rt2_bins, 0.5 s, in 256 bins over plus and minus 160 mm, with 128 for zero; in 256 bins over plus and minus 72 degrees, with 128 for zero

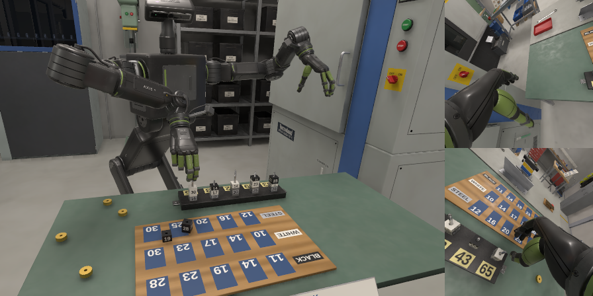R 412 -206 125, 2 0 -100, 90 -45 2, 35, tips 15 22 124, 24 72 125, 6 72 125, -10 40 66, -22 39 60. L 501 330 337, 0 0 -100, -100 0 0, 96, tips 15 12 123, 21 -106 124, 4 -106 125, -13 -107 122, -28 -104 102. Base. Camera 994 -674 480, -65 68 -34, 71 70 3

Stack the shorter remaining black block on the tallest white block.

0 170 53 108 128 128 126 163 128 128 128 128 128 128 128 128 128 128 128 128 128 128 128 128 127 128 128 128 128 0 128 128 128 128 128 128 128 128 128 128 128 128 128 128 128 128 128 128
